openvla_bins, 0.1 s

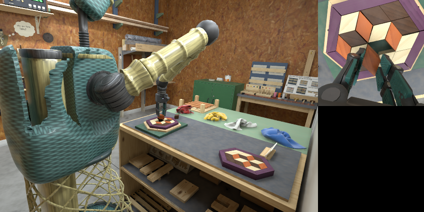R 14 53 1305, -3 96 26, -95 5 -31, 34. Base. Camera 508, 4 -96 -27

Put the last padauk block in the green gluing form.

128 130 129 128 127 128 63 128 128 128
